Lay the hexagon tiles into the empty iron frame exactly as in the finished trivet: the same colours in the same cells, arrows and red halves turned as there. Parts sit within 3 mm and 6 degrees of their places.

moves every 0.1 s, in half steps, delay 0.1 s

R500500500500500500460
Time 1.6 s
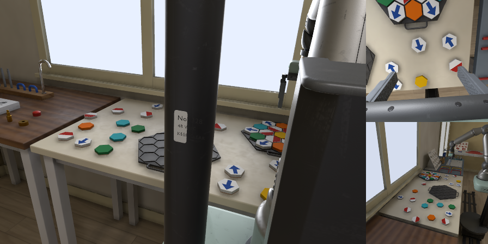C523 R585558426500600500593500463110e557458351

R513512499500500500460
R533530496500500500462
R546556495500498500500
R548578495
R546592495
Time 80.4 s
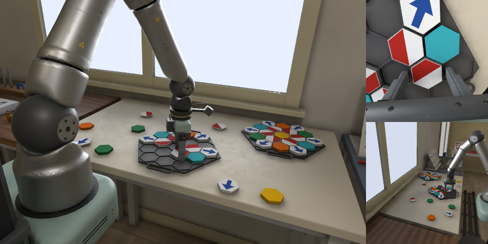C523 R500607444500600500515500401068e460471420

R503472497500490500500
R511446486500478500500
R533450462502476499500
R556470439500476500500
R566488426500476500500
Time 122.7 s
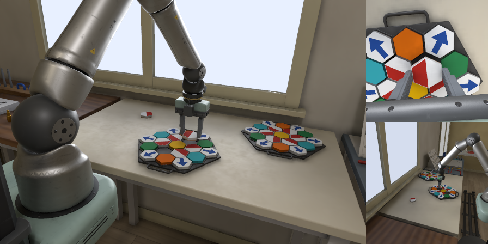C523 R510600467500600500593501464053e468476421

R501502502
R501516502
R500526500
R500524500
R500516500500500500515
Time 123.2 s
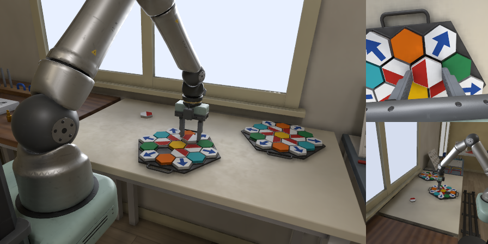C523 R510604468500600500593500464053e469477423

hold
hold
hold
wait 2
R495470504500490500500
R489444514500478500500
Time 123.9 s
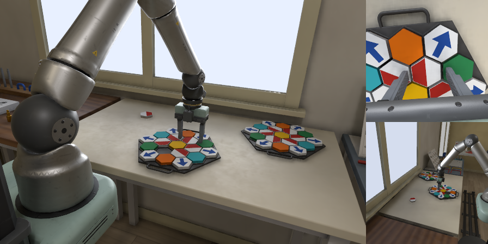C523 R510605468500600500593500464068e470478424

R471448539500478500500
R454468566500482500500
R445484578500484500500
R443492579500486500500
R442498582500486500500
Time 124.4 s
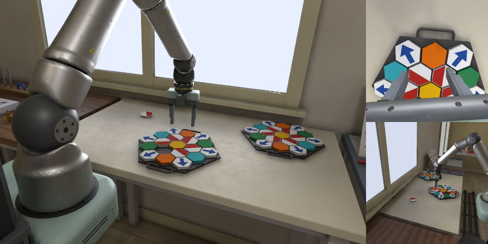C523 R501594480500600500598500481068e464475424

R442502582500484500500
R444504581500484500500
R444506581500484500500
R441508580500484500500
R442510582500486500500
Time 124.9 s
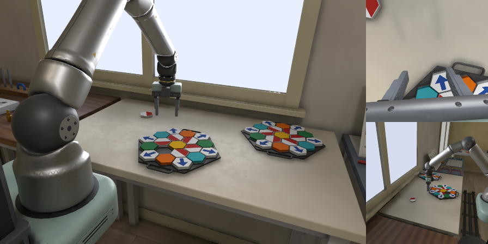C523 R485595503500600500600500496068e458483435

R444512581502486499500
R443514579502484499500
R443516579500484500500
R445518578500486500500
R454518566501488502500
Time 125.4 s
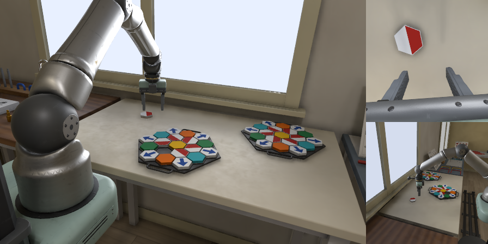C523 R469598525500600500599500511068e452496448

R466516547503490501500
R481510528502494499500
hold
hold
hold
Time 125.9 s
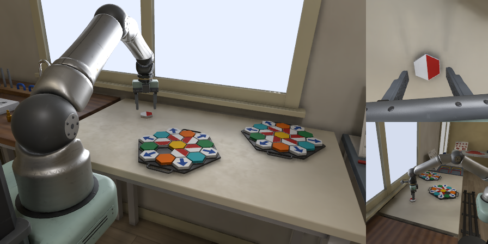C523 R461602537500600500598500518068e449506455

R500520500
R501538502
R501534502
R500518500
R500508500
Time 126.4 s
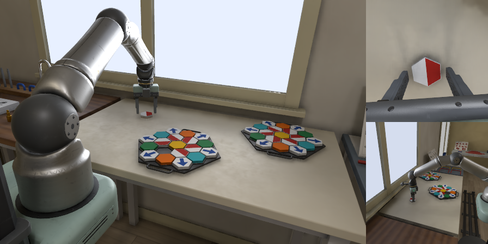C523 R461607537500600500598500518068e449509456

hold
hold
R500498500500500500477
hold
hold
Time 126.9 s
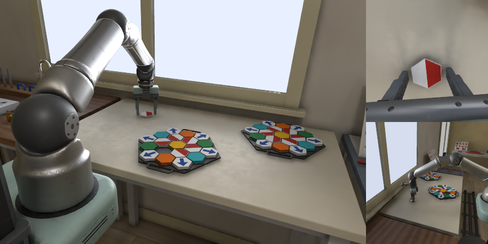C523 R461608537500600500598500518057e449510456

hold
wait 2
R501472493500510500500
R505444482500522500500
R515444450500522500500
R525462417498518501500
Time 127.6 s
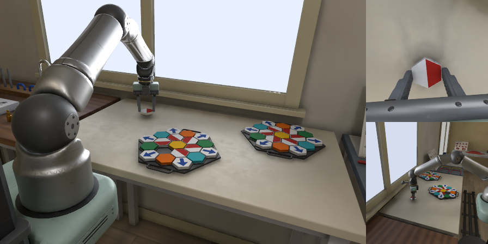C523 R461602535500600500600500510053e449505454

R531474400498516501500
R530484398500514500500
R530492398500514500500
R532496397498516501500
R532498397498516501500
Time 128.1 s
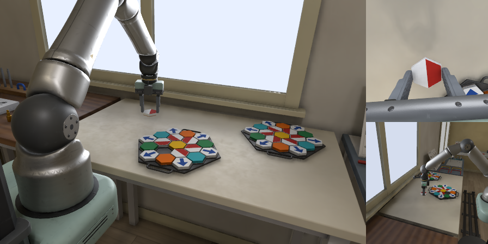C523 R469596509500600501600500494053e451484438

R531500400500516500500
R531502400500516500500
R532504397498514501500
R532504397498514501500
R530506398498516501500
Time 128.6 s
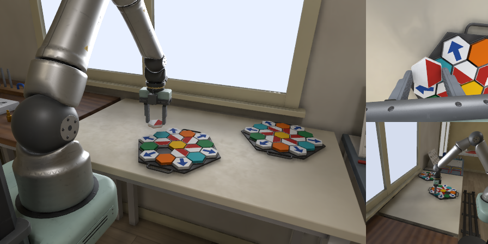C523 R478596481500600501598500479053e453472423

R530510398500516500500
R530512402500514500500
R525512417497512499500
R519512437497510499500
R511508465
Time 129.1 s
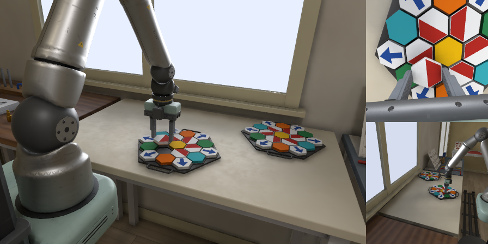C523 R486599454500600500594500466053e456466412

R504502489500502500500
hold
hold
R500516500
R501530502
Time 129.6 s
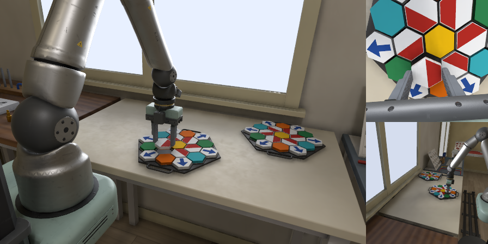C523 R487600450500600500593500463053e457465410

R501526502
R500514500500500500515
R498506501
hold
hold
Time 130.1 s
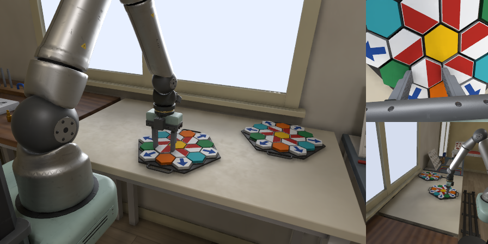C523 R487605450500600500593500463053e460468414

hold
hold
hold
hold
R500470500
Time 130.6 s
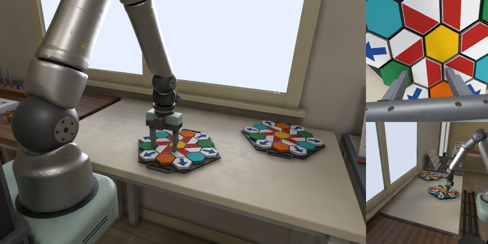C523 R487605450500600500593500463068e460468414

R502440499500500500540
R502422495500500500540
R503416492500500500513
R503412486
R506412480
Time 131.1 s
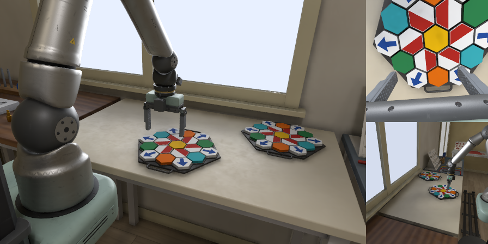C523 R487587449500600500593500463110e453461402

R510414474
R511418469
R512428467
R511440469
R506466480
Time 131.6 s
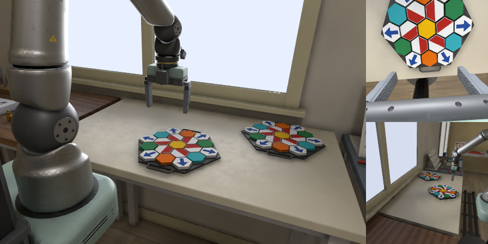C523 R490565441500600500593500463110e444455384

R501490493
hold
hold
R500500500
hold
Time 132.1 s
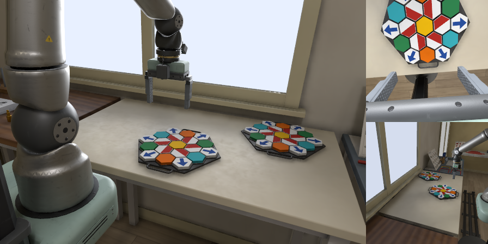C523 R491562439500600500593500463110e442455380

hold
hold
hold
hold
hold
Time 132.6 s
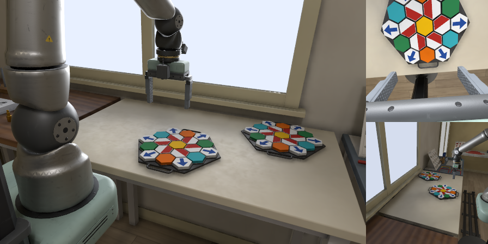C523 R491562439500600500593500463110e442455380

done
